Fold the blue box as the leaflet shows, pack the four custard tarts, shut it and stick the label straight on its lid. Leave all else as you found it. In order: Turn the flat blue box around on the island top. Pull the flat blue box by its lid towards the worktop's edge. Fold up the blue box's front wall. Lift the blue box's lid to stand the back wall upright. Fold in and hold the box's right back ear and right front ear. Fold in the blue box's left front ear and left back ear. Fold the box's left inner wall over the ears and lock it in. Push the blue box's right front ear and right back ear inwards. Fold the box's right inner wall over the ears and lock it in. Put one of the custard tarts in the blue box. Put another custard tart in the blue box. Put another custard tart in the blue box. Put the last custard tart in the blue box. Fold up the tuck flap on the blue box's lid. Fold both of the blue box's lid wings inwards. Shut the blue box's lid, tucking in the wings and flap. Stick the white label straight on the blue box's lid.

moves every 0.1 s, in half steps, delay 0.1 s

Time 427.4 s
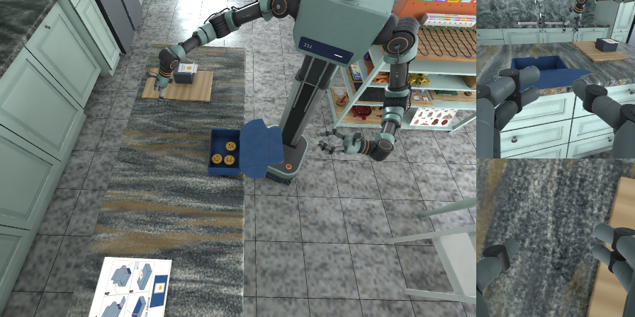C563 R400723457455588488476500597076t500453645i512546647m488546646e486662517 L601696373404510528528502596032t500525645i512476646m488476647e698692426

B496494482
B491487464
B486480448
B484478440
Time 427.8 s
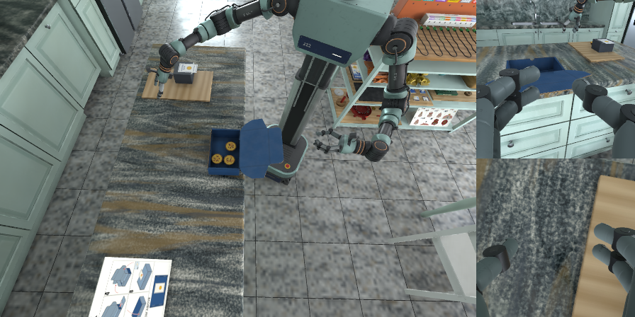C563 R398723470454588491481500598076t500453645i512546647m488546646e486662527 L594697376406510533533502594032t500525645i512476646m488476647e693692424

B484478439
B486480446
B489485459
B494492476
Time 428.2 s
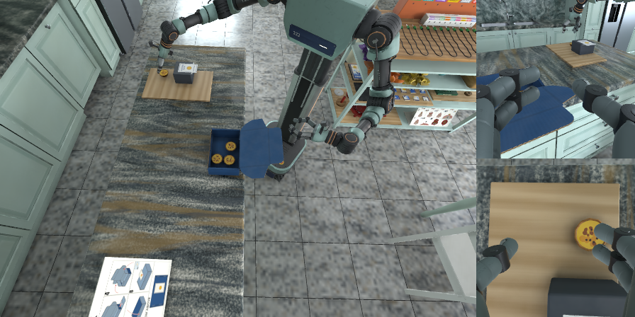C563 R393724521454589498498501600076t500453645i512546647m488546646e490662559 L569696394413511548549502587032t500525645i512476646m488476647e676692422

hold
hold
hold
hold
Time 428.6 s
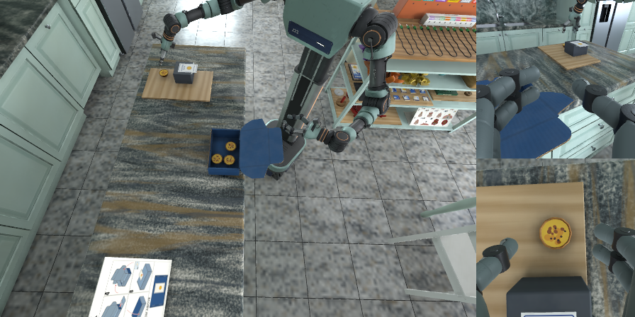C563 R394723531453588501503501600076t500453645i512546647m488546646e492662566 L565696397415510552552502585032t500525645i512476646m488476647e672692421

hold
hold
hold
hold
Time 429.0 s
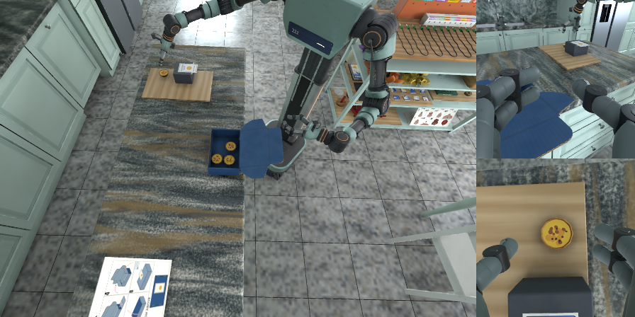C563 R394724531453588501503501600076t500453645i512546647m488546646e492662566 L565696397415510552552502585032t500525645i512476646m488476647e672692421

hold
hold
R492530501
R483564501
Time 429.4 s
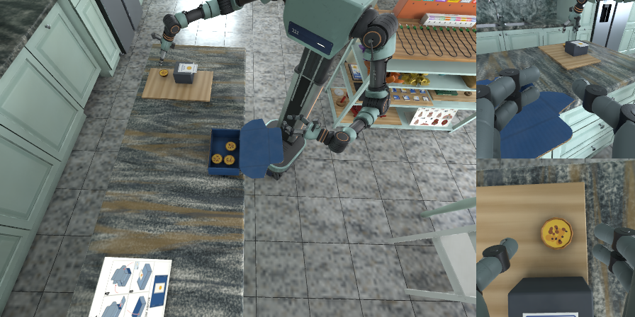C563 R394723531453588501503500600076t500453645i512546647m488546646e492662566 L565696396415510552552502585032t500525645i512476646m488476647e672692421

R484576497
R487564497502500501500
R494558498
R498550499
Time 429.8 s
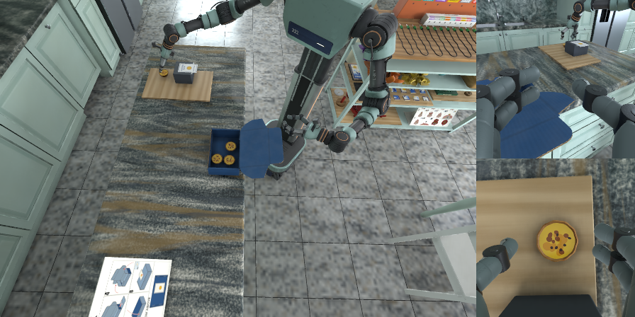C563 R390738530454589501503501600076t500453645i512546647m488546646e492670554 L565696397415510552552502585032t500525645i512476646m488476647e672692421

R502544501
R502540501
R502524501
hold
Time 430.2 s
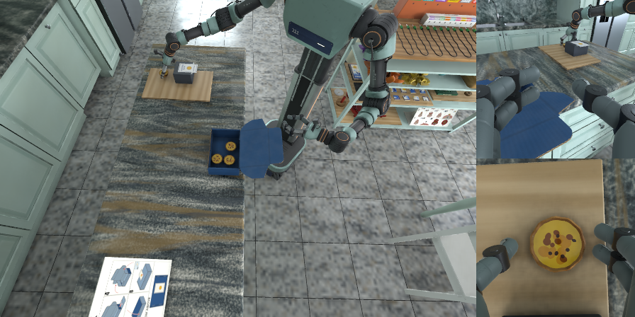C563 R389748530453588501503500600076t500453645i512546647m488546646e491673546 L565696397415510552552502585032t500525645i512476646m488476647e672692421

hold
hold
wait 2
R504498501
R504496501
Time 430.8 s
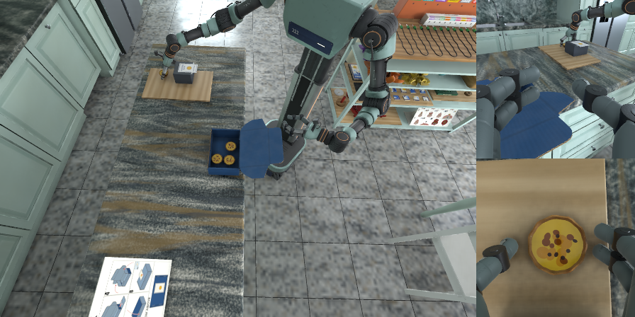C563 R389749530453588501503500600076t500453645i512546647m488546646e491673546 L565696397415510552552502585032t500525645i512476646m488476647e672692421

R504496501
hold
hold
hold
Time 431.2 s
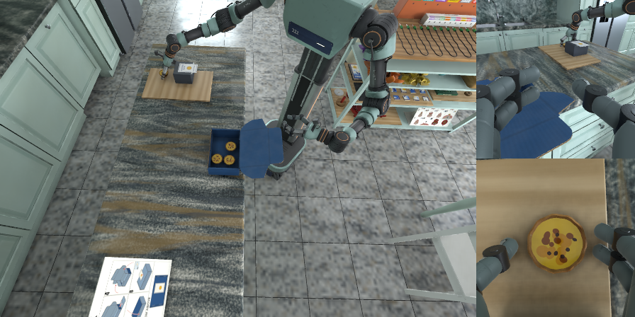C563 R390749530453588501503500600076t500453645i512546647m488546646e491674546 L565696397415510552552502585032t500525645i512476646m488476647e672692421

Rt500506500i500495500m500494500
hold
Ri500495500
Rt500505500i500495500m500495500
Rt500505500i500495500m500495500
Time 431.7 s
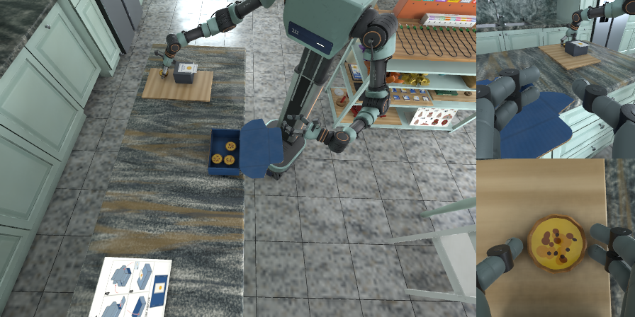C563 R390749530453588501503500600066t500458645i512541647m488541646e491674546 L565696397415510552552502585032t500525645i512476646m488476647e672692421

Rt500505500i500495500m500495500
Rt500505500i500495500m500495500
Rt500504500i500495500m500495500
Rt500505500i500495500m500495500
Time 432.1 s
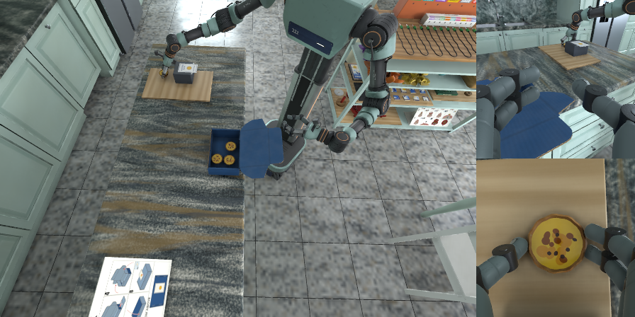C563 R390749530453588501503500600055t500464645i512536647m488535646e491674546 L565696397415510552552502585032t500525645i512476646m488476647e672692421

Rt500500501i500499500m500500501
Rt500503500i500498500m500498500
Rt500504499i500497499
R503488500t500506499m500496499
R503470500i500496499
R503450503i500497500
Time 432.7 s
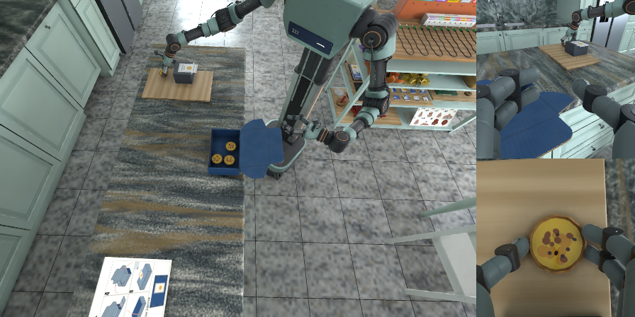C563 R390748530453588501503500600051t500466645i512533646m488534647e491674547 L565696397415510552552502585032t500525645i512476646m488476647e672692421

R506434502m500495499
R510420501m500494499
R514408499
R529414488
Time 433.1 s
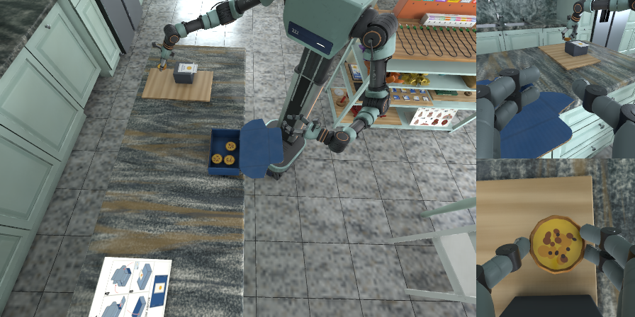C563 R391734530453588501503500600049t500466645i512532646m488534646e492670556 L565696397415510552552502585032t500525645i512476646m488476647e672692421

R553434469500498500500
R576464452500496500500
R587486443500496500500
R589498440498494499500t500504500i500498500
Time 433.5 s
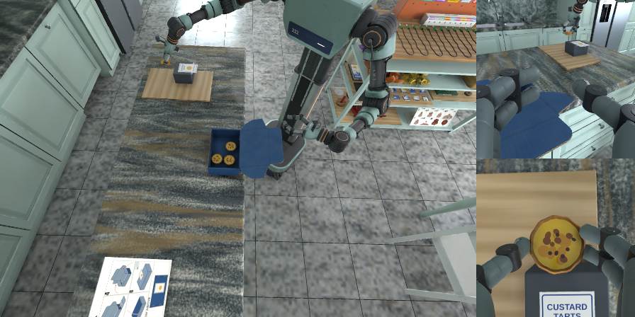C563 R403722523452588501501500600048t500467645i512532646m488533646e494662568 L565696397415510552552502585032t500525645i512476646m488476647e672692421

R590502438498494499500
R590502438498494499500
R589502437500494500500
R589500437500494500500t500505499i500498500m500495500
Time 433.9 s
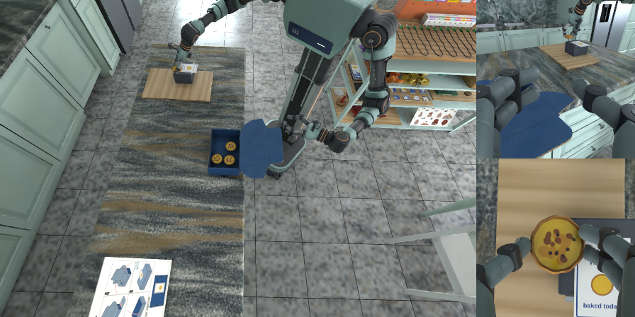C563 R421723509453588498497500600047t500467646i512531646m488533646e498664572 L565696397415510552552502585032t500525645i512476646m488476647e672692421

R589502440
R590502438500496500500
R589502437500494500500i500498500m500493499
R588500438500494500500
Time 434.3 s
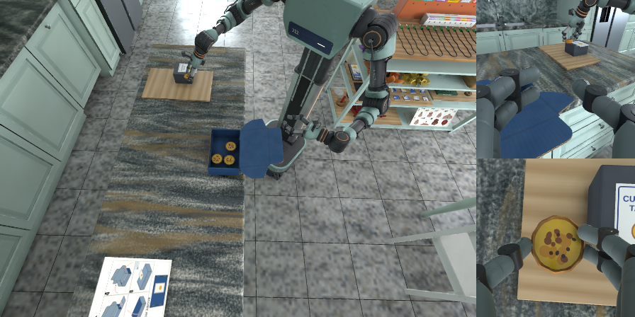C563 R440724495452588497493500600046t500468645i512529646m488533647e506677567 L565696397415510552552502585032t500525645i512476646m488476647e672692421

R590500438498494499500
R588500438498494499500
R588502438501494498500
R590504438
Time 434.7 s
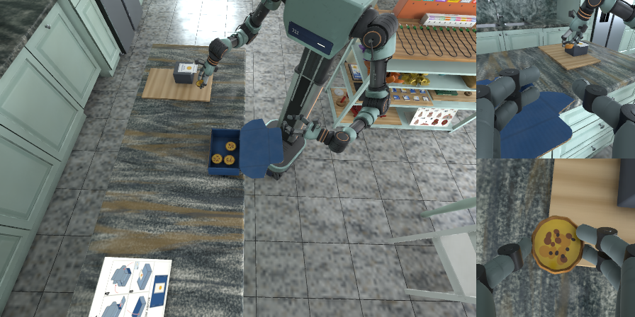C563 R459724482453588494489500599045t500468645i512528646m488532647e522694553 L565696397415510552552502585032t500525645i512476646m488476647e672692421

R592504437500496500500
R572500451500496500500
R535498478
Rt500505499
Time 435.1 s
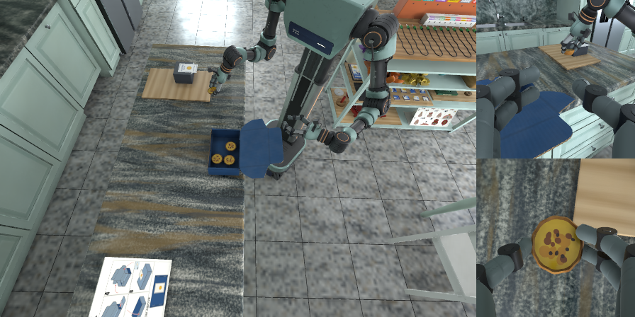C563 R475725470454588494486500599044t500468645i512528646m488532647e548704531 L565696396415510552552502585032t500525645i512476646m488476647e672692421

hold
hold
hold
hold
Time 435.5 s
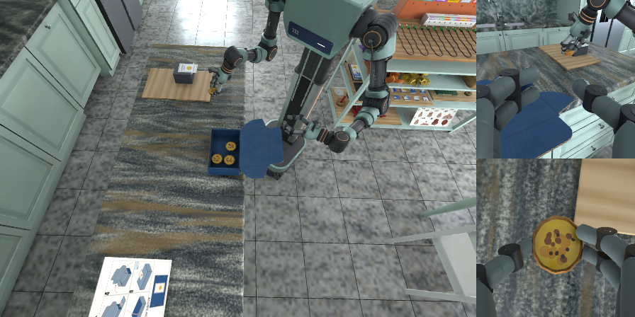C563 R475725470454588494486500599044t500469645i512528646m488532647e550704529 L565696397415510552552502585032t500525645i512476646m488476647e672692421

R502500501
Ri500498499
hold
hold
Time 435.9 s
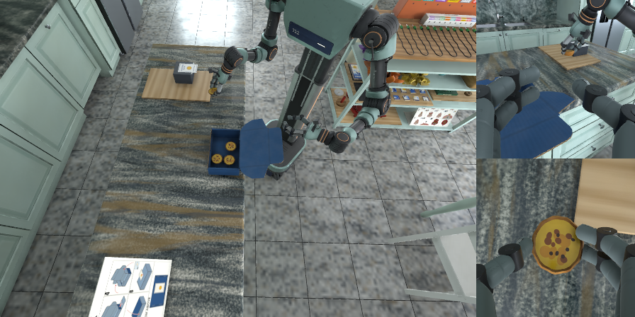C563 R475725470454588494486500599043t500469645i512527646m488532647e550704529 L565696396415510552552502585032t500525645i512476646m488476647e672692421

B501502499
B505507498
B512515495
B518524493
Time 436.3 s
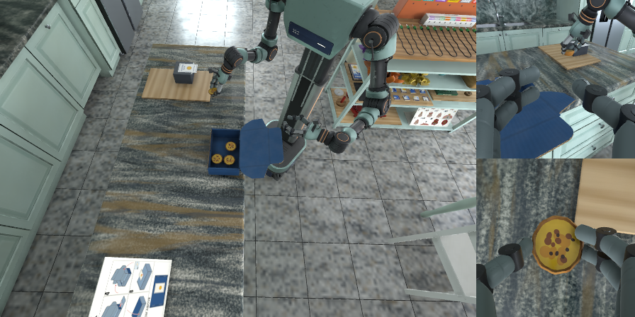C563 R475725469454588494486500599043t500469645i512527646m488531647e550704528 L565696395415510552553502585032t500525645i512476646m488476647e672692420

B523532490
B528538488
B534544486
B537548485
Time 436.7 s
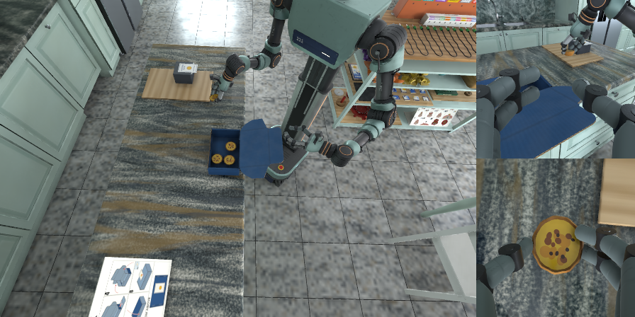C563 R478725456454588495490500599043t500469645i512527646m488531647e554704514 L565696379417510555555502583032t500525645i512476646m488476647e673692403

B538551484
B541554483
B542555483
B542554483
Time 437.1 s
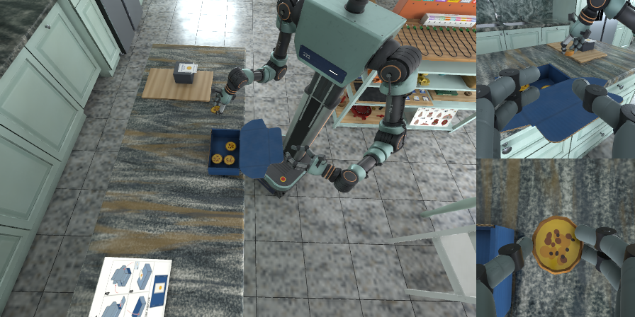C563 R481725434453588498494500600043t500469645i512527645m488531647e560704490 L564696353420510559559502580032t500525645i512476646m488476647e673692373

B541554483
B538551484
B536548485
B532542487
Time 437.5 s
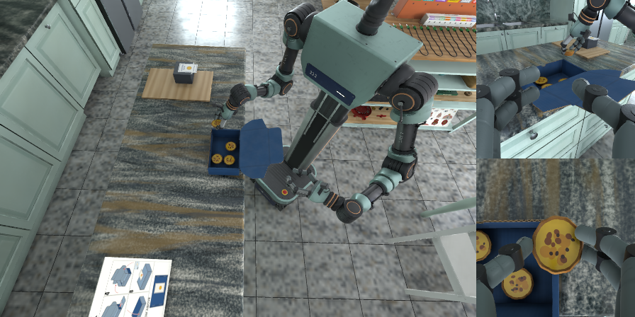C563 R483725412453588500499499600043t500469645i512527645m488531647e565704464 L562696327423510563563502577032t500525645i512476646m488476647e672692341

B528536489
B522529491
R499500507 B516522493
B510515495
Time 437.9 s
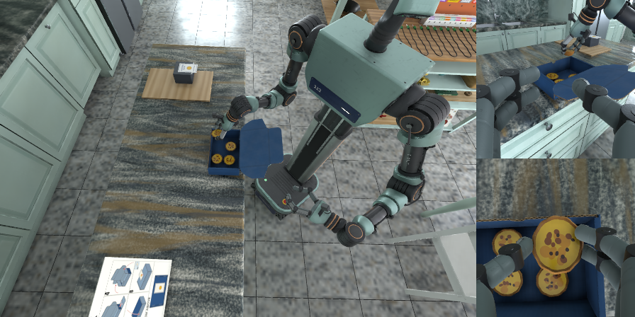C563 R483725398453588502503499600042t500469645i512527645m488531647e567704446 L560696310425510565566502575032t500525645i512476646m488476647e670692320

hold
hold
hold
hold
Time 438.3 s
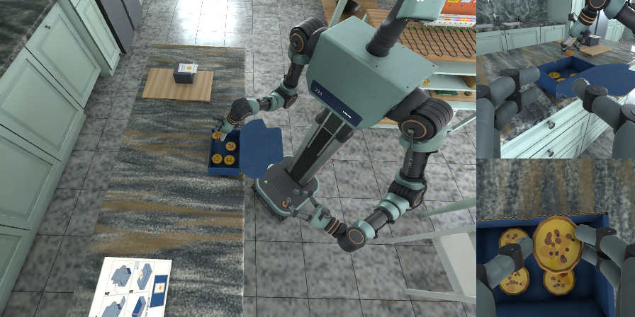C563 R484725396453588502503500600042t500469645i512527645m488531647e568704442 L560696308425510566566502575032t500525645i512476646m488476647e670692315

hold
hold
hold
hold
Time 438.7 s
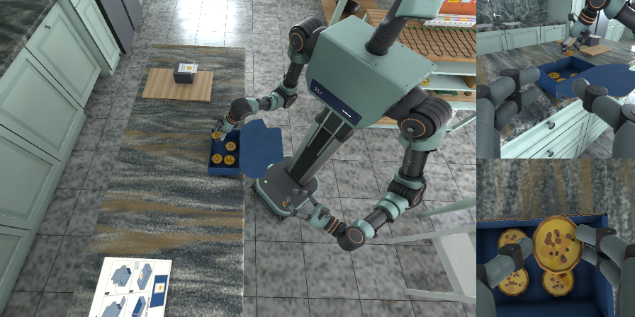C563 R483726396453588502503500600042t500469645i512527645m488531647e568704442 L560696308425510566566502575032t500525645i512476646m488476647e670692315

hold
hold
R502534501
R504570498500498500500
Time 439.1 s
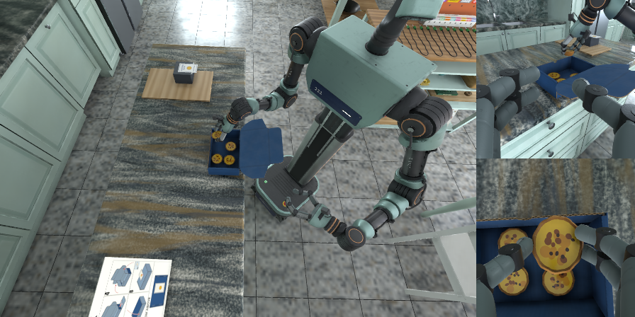C563 R483726396453588502503500600042t500469645i512527645m488531647e568704442 L560696308425510566566502575032t500525645i512476646m488476647e670692315

R506584500
R503574503
R502568504
R500556503
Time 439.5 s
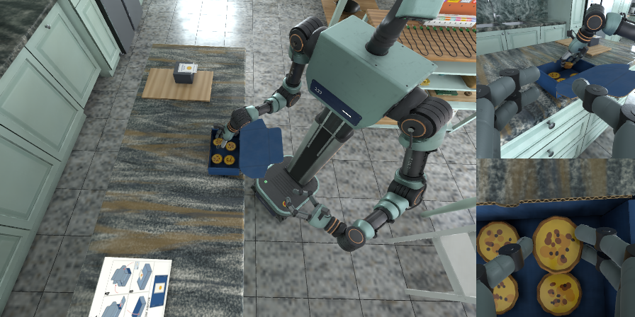C563 R484743396453588502502499600042t500469645i512527645m488531647e572704444 L560696308425510566566502575032t500525645i512476646m488476647e670692315

R502540501
R502524501
R502512501
hold
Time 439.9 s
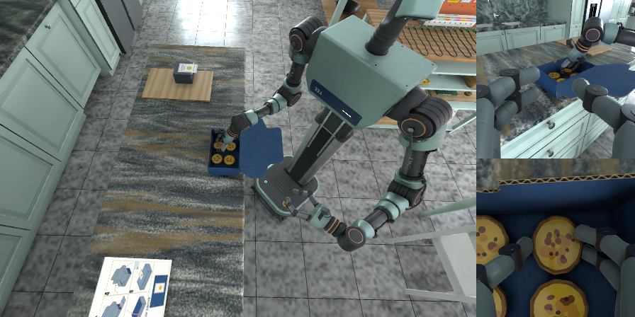C563 R484751396453588501502500600042t500469645i512527645m488531647e573704445 L560696308425510566566502575032t500525645i512476646m488476647e670692315

Ri500500501
hold
Rt500504500m500496500
Rt500501500m500498500
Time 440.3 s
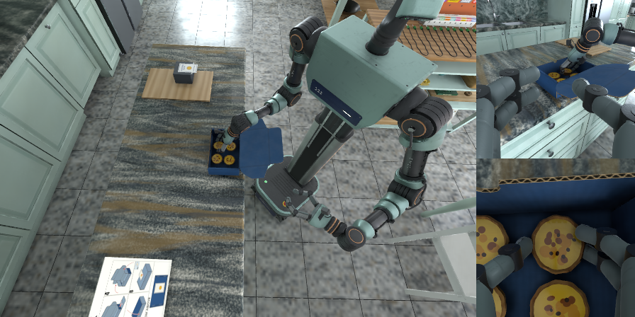C563 R484751396453588501502500600044t500469645i512527646m488532647e573704445 L560696308425510566566502575032t500525645i512476646m488476647e670692315

Rt500499500i500500499m500500499
Rt500498500i500502500m500501500
Rt500497500i500504500m500503500
Rt500496500i500505500m500504500
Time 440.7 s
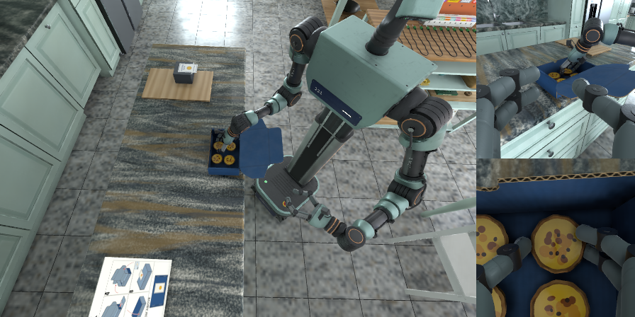C563 R484751396453588501502500600047t500467645i512528645m488534647e574704445 L560696308425510566566502575032t500525645i512476646m488476647e670692315

Rt500493500i500511500m500507499
Ri500512501m500505499
Ri500512501m500502499
Ri500504501
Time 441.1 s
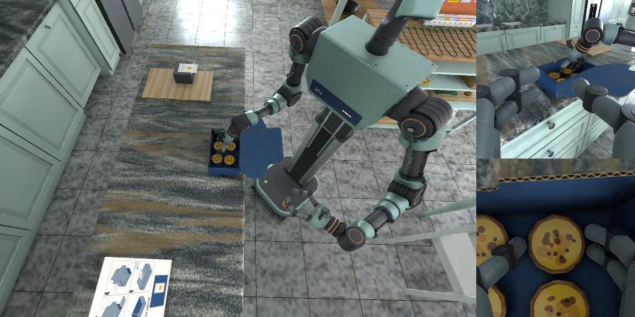C563 R484752396453588501502500600061t500461645i512539646m488540647e573704445 L560696308425510566566502575032t500525645i512476646m488476647e670692315

Ri500499500m500499500
hold
hold
R500460503
R500424503
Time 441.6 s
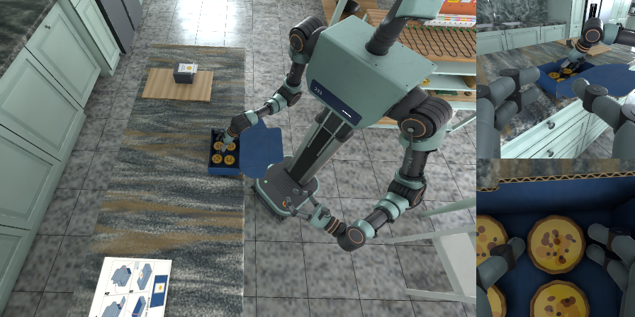C563 R484751396453589502502499600062t500460645i512540646m488539646e573704445 L560696308425510566566502575032t500525645i512476646m488476647e670692315

R502408501
R500410500499498502500
R496416489495490503500
R491428479489482506500
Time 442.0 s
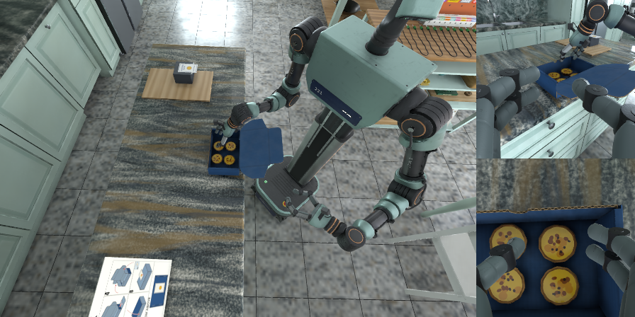C563 R484732396452588500501501600062t500460645i512540646m488539646e571704444 L560696308425510566566502575032t500525645i512476646m488476647e670692315

R491448471485474508500
R489468467484468510500
R489480467484468510500
R491482468482468511500
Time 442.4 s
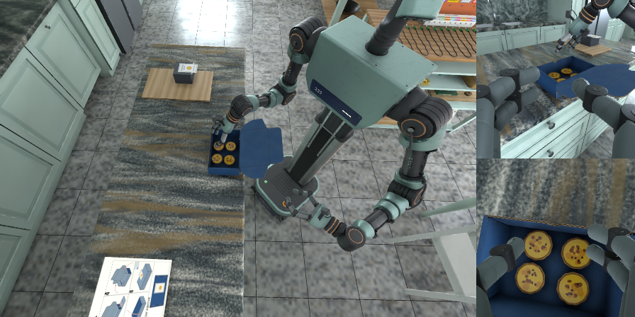C563 R481722388449584481480510598062t500460645i512540646m488539646e567704447 L560696308425510566566502575032t500525645i512476646m488476647e670692315

R495482469482468511500
R496482470482468511500
R499482473482468511500
R500482476482466511500
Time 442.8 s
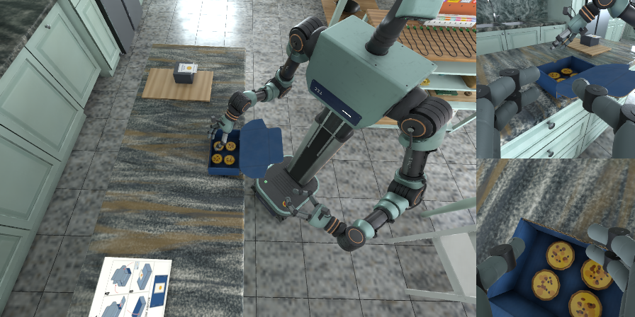C563 R480718381450576459457519588062t500460645i512540646m488539646e562702457 L560696308425510566566502575032t500525645i512476646m488476647e670692315

R503482479482466511500
R505482478482468511500
R509482481481468510500
R510482482481468510500
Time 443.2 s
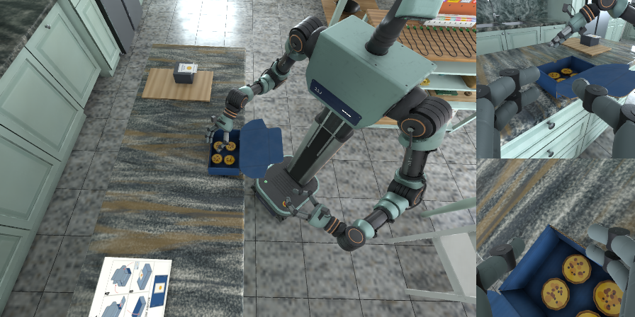C563 R481715375456566439436525572062t500460645i512540646m488539646e556698468 L560696308425510566566502575032t500525645i512476646m488476647e670692315

R512482484482468511500
R513482485482466511500
R515482486482466511500
R519482487484468510500
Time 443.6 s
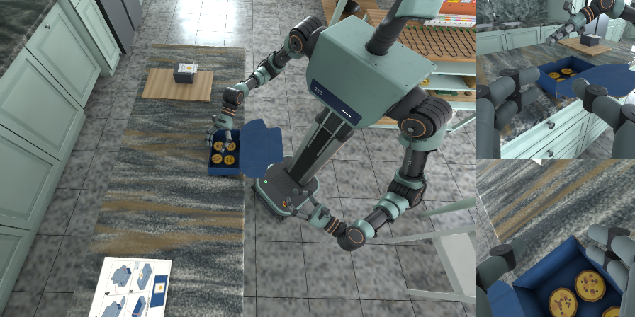C563 R483711371469554422418527551062t500460645i512540646m488539646e551692478 L560696308425510566566502575032t500525645i512476646m488476647e670692315

R520484489484468510500
R522482490482468511500
R525482492482466511500
R526482494482466511500
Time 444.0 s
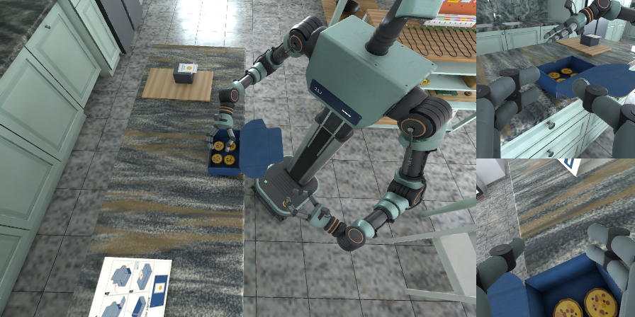C563 R488707368485542410407525527062t500460645i512540646m488539646e547689482 L560696308425510566566502575032t500525645i512476646m488476647e670692315

R528480495482466511500
R532480496482468511500
R534482498482468511500
R537482500482468511500
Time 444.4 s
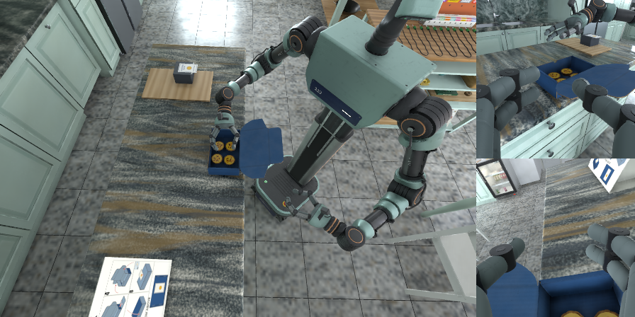C563 R494703367504530405402519501062t500460645i512540646m488539646e544688482 L560696308425510566566502575032t500525645i512476646m488476647e670692315

R540480503482466511500
R541482504482466511500
R543482505484468510500
R544482507484468510500
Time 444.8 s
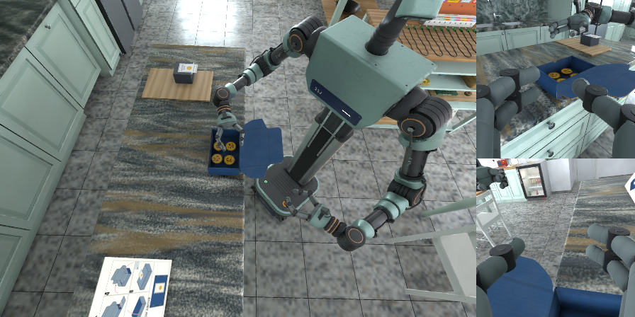C563 R503700367526519405404510476062t500460645i512540646m488539646e543689480 L560696308425510566566502575032t500525645i512476646m488476647e670692315

R546480508482466511500
R543482508484468510500
R529490506490480505500
hold
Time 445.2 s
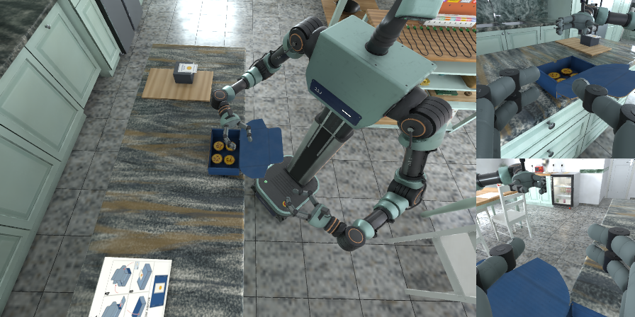C563 R512696368546510412411499454062t500460645i512540646m488539646e543691476 L560696308425510566566502575032t500525645i512476646m488476647e670692315

hold
hold
R502498501 B501501497
B502502489
B505504476
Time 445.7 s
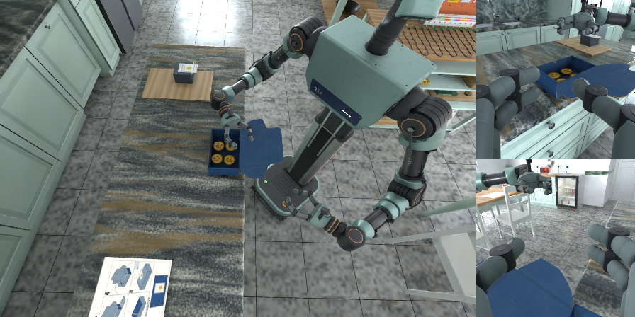C563 R513696369547510412412499453062t500460645i512540646m488539646e543691475 L560696309425510566566502575032t500525645i512476646m488476647e669692314

B507506464
B510509453
B512510443
B514512434
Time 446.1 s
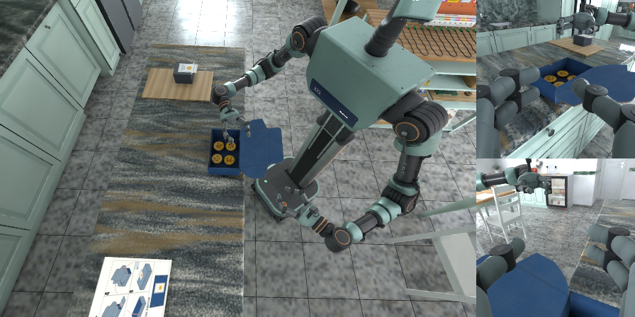C563 R509696376538510408408499462062t500460645i512540646m488539646e549691478 L550696311432510573573502568032t500525645i512476646m488476647e659692306

B514512428
B515513424
B516513421
B516513423
